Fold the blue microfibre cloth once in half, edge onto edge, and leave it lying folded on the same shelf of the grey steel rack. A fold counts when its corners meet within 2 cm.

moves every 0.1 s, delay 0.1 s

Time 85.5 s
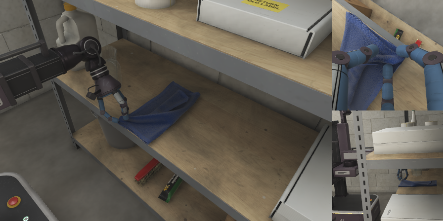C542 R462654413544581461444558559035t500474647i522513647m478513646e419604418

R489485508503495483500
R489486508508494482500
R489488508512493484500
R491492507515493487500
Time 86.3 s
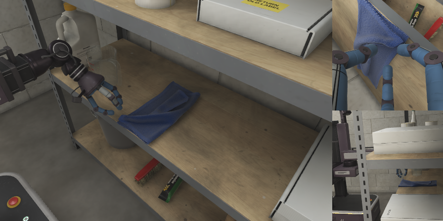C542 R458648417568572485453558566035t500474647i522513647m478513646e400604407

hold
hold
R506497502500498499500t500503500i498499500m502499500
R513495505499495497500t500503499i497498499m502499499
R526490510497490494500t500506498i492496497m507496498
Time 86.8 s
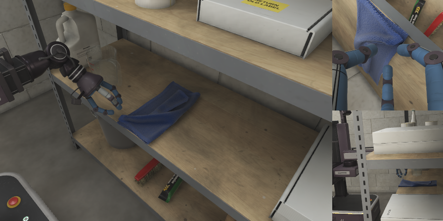C542 R458648418569571487453558566033t500475647i521512647m479513646e400604407

R538488514496485492500t500501500i499500500m500500501
R549489518496481492500t500502500i497498499m503498500
R556492520497479495500t500499501i503501501m498501501
R559495522498478497500i502501501
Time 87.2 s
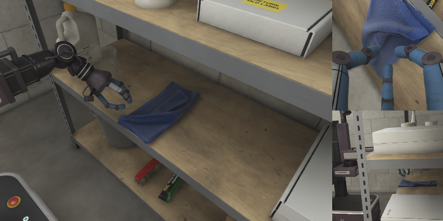C542 R471644423575566496447564556026t500478646i518510646m481511646e409604407

R560497522498478498500
R560498523499478498500
R559499524499478499500
R559502525500477500500
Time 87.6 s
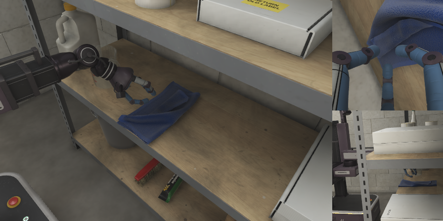C542 R490644430575565514436566540029t500478646i520511647m480512646e427604406

R557504526499477502500
R552506525499479504500
R545507523499482505500
R533507518499486505500
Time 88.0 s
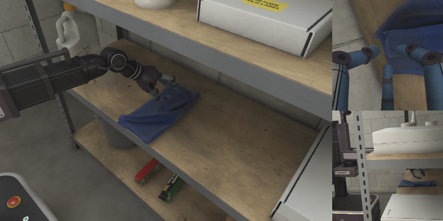C542 R510645440567567532426564520029t500478646i520511647m480512646e448604407

R522505512499490504500
R512503506
R505501503
hold
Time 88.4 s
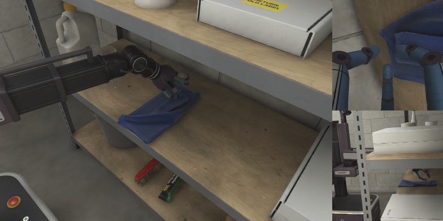C542 R516647444561570537422561513029t500478646i520511647m480512646e457604408

hold
hold
hold
R500497500
R500491500e500491500
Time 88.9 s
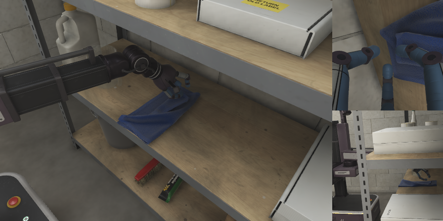C542 R516647444561570537422561513029t500478646i520511647m480512646e457604408

R500483500e500483500
R500479500e500479500
R500481500e500481500
R500488500e500488499
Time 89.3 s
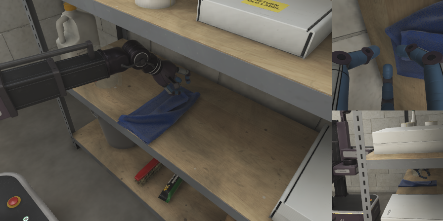C542 R516641444561570537422561513029t500478646i520511647m480512646e457598408

hold
hold
hold
R500502500502499502500t500498500i501501500m499501500
R501503499503497505500
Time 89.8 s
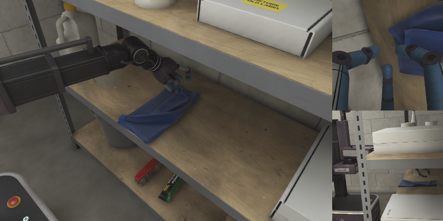C542 R516640444561570538422561513030t500477646i520511647m480512646e457597408

R501506499506493510500
R502508499508490514500
R503509499509488518500i501500500
R504509499509487521500
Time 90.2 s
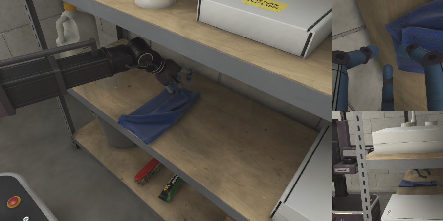C542 R516642444550573546415551511032t500476646i520512647m479512646e465597403

R504510499507487522500
R505509499505487523500
R505509500502487524500
R506509499499487524500
